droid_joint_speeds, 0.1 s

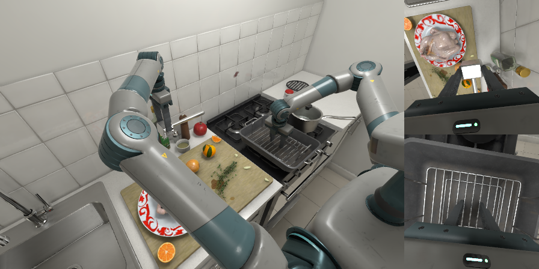R joints 115 43 -124 121 -89 80 -24, 524 -291 48, 4 -25 -97, -99 -14 0, 47. L joints 127 27 -120 67 -56 93 -50, 703 250 298, 0 0 -100, 99 14 0, 62. Torso joints 697. Base. Camera 79 406 788, 66 -35 -67, -50 -86 -4

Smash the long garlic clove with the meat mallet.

[0.00, 0.00, 0.00, 0.00, 0.00, 0.00, 0.00, 0.51, 0.00, 0.00, 0.00, 0.00, 0.00, 0.00, 0.00, 0.59, 0.000, 0.000, 0.000, 0.00]
